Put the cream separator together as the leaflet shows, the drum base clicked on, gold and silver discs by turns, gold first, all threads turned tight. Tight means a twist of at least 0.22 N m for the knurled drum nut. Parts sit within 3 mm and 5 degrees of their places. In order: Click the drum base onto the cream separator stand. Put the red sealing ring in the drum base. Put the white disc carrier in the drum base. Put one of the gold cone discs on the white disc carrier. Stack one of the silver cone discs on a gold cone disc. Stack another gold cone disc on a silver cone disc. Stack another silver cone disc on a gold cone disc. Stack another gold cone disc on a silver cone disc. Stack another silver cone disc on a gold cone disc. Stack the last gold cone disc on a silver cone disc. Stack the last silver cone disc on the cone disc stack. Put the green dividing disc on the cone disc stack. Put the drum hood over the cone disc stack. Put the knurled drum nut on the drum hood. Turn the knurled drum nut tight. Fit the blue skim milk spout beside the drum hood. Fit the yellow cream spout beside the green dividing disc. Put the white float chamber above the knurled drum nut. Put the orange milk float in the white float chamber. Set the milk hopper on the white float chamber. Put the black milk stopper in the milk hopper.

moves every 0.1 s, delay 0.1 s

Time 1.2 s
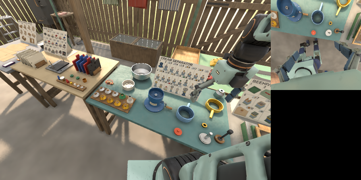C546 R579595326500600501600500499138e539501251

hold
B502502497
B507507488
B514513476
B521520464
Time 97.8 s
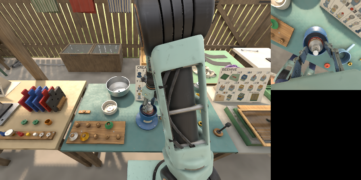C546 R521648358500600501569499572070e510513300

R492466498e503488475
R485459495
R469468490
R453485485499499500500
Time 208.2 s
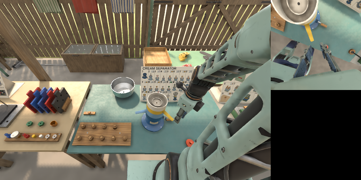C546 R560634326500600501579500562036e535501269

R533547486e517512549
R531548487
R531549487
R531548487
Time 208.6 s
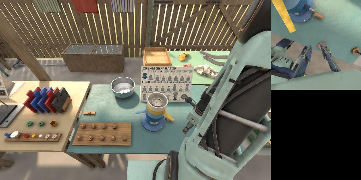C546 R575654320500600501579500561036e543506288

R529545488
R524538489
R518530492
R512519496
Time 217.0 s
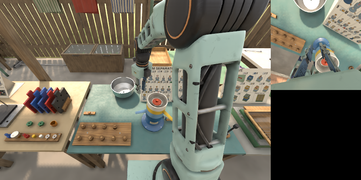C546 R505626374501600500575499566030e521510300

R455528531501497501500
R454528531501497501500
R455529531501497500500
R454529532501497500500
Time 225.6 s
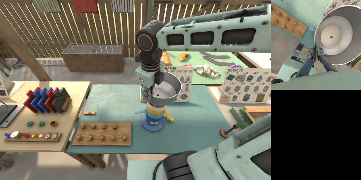C546 R515601337507599509567488573003e575513274

R501513500
R500511500
R499507500
R500504499
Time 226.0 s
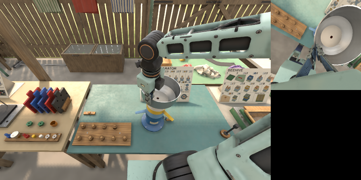C546 R515607336507599509567489573003e575513275

R500502500
hold
R500500500
hold
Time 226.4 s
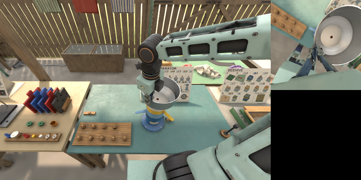C546 R515608336507599510567488573002e575513275

hold
R500500500500500500540
hold
hold
hold
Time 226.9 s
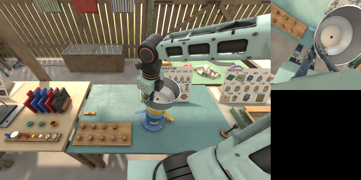C546 R515608336507599509567489573026e575513275

hold
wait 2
R500499500
R500494500
R500485500
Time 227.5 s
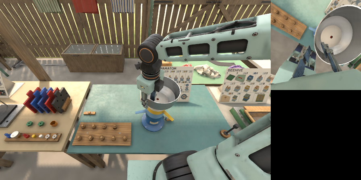C546 R515608336507599510567488573046e575513275

R501473500
R503461500
R515461499
R534471498499500500500
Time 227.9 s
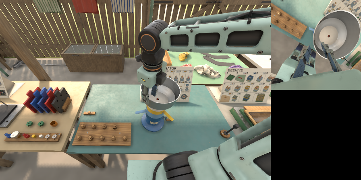C546 R516597336507599510567488573046e578514273

R551486498498500501500
R559503498
R560514497498500500500e531525474
R559518496
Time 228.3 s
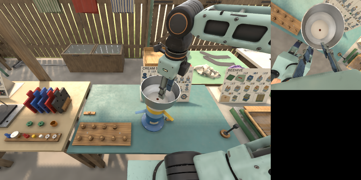C546 R535590335505600509567490573046e591523265

R559521496
R558524497499500500500
R557527497498500500500
R555529497
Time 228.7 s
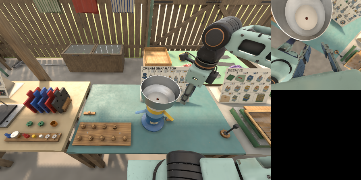C546 R560599334504600507567492573046e603535254

R554529497499500499500
R554530497499500500500e513526484
R555531498499500500500e513527486
R556531498e510525488
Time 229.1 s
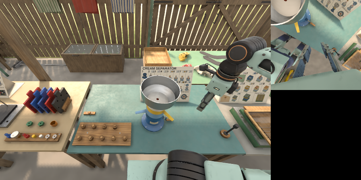C546 R583611332503600505567495574046e609547246

R555530497499500499500e509523490
R554530497e508522493
R554530498499500500500e507521495
R554530497499500500500e507521498
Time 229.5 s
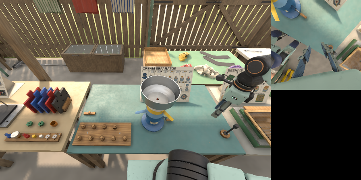C546 R607624331502600503568496574046e614558241

R554530497499500499500e507521501
R555531498499500499500e507521504
R553530498499500499500e507520507
R552529498499500499500e506518508
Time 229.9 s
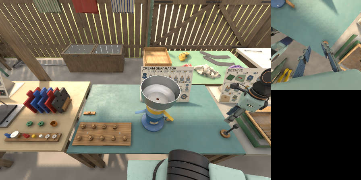C546 R630636329500600501568499574046e617567242

R544525498e505516509
R535520498e504513508
R524513499500500499500e503509507
R514507500
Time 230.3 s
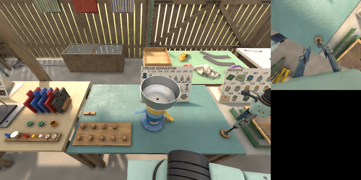C546 R649647328500600500568500574046e619575245

R507504500
R503502500
hold
hold
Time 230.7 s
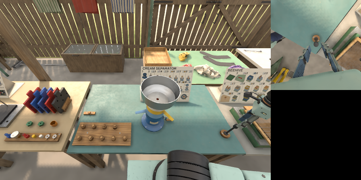C546 R654649328500600500568500574046e620576247

hold
hold
R501511500
R501522500
R500524500
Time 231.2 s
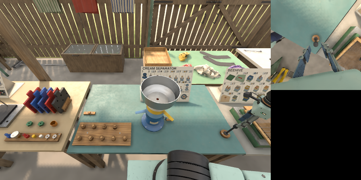C546 R654651328501600500568499574046e620577247

R499518501e502511502
R499513500e501510499
R500508500
hold
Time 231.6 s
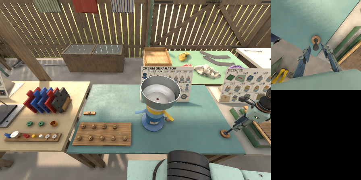C546 R654659328500600500568500574046e620581247

R500501500
hold
hold
R500500500500500500468
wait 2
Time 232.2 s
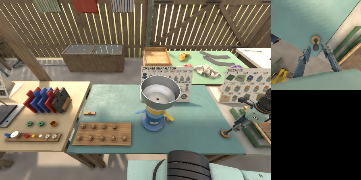C546 R654660328501600500568499574046e621582247

hold
hold
hold
R500494500
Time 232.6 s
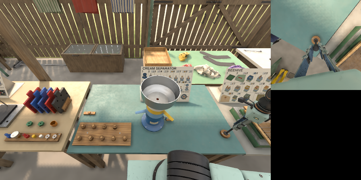C546 R654660328501600500568499574023e621582247

R500485500
R497473500
R492462501e497480499
R483456503e496478499
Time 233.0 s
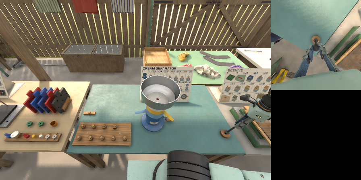C546 R653654328501600501568499574023e620578246

R472454506e495476500
R463457508e494475500
R457459509e494476502
R455462509e494477505
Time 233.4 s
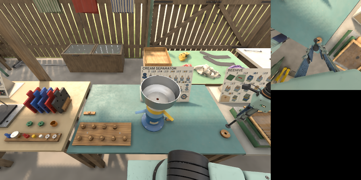C546 R642635331501600501568499574023e618567245

R455462510e493477507
R455462510e492476509
R455461510e492477511
R455461510e491476512
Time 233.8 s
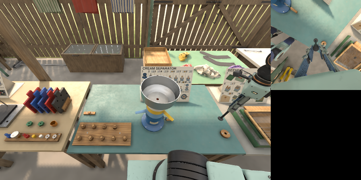C546 R623618335501600500568499574023e614557247

R454461510e490476514
R455462510e489476515
R455462510e487476516
R454461510e485475518
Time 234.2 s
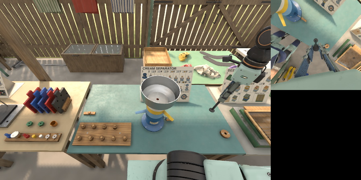C546 R603602339501600500568499574023e610546252

R455461510e479469516
R455461510e473463514
R455461510e473468516
R455463510
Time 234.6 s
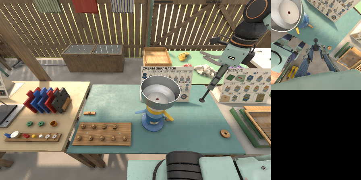C546 R583584344501600500568499574023e601532259

R455464510
R452472510
R447485511
R448505511
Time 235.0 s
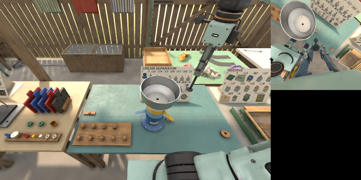C546 R563569348501600500568499574023e590522267

R453525510e490495519
R460539509e495500519
R465544508
R471540506
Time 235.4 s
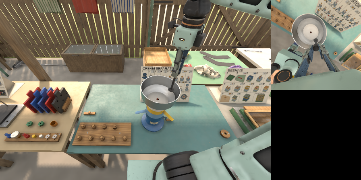C546 R542578353501600500568499573023e583518276

R477532505
R486522503
R493512502
R497506501
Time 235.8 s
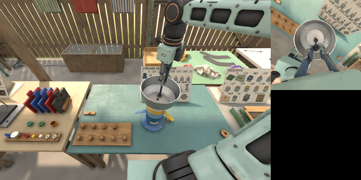C546 R532591355501600500568499573023e581518282

hold
R500501500
R500501500
hold
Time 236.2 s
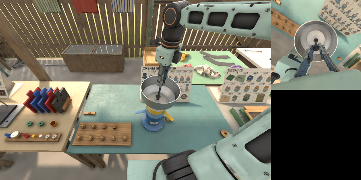C546 R531593355500600501568500574023e581518282

hold
hold
R500506500
R500512500
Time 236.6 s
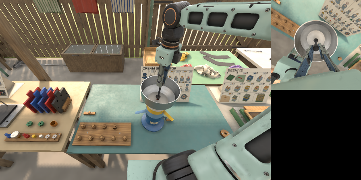C546 R531593355500600501568499574023e581518283

R500512500
R500508499
R500504499
R500502500
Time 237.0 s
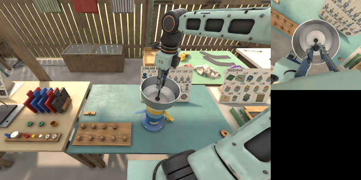C546 R531598355500600500568500574023e581519283

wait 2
R500500500
hold
R500500500500500500540
R500500500500500500540
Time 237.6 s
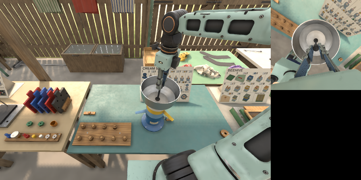C546 R531598355500600501568499574023e581519283

R500500500500500500540
R500500500500500500539
hold
hold
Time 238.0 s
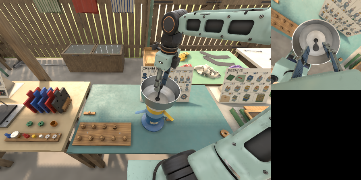C546 R531598355500600501568500574064e581519283

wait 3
R500499500
R500497500
R500490500
R500481498e500499497
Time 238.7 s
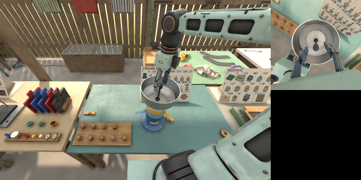C546 R531598355500600501568500574070e581519283

R500472488
R501467476
R501467465
R500470459
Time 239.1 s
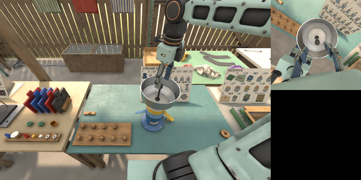C546 R531587350500600501568499574070e582517277

R500478464
R501483472
R500491483
R500496492
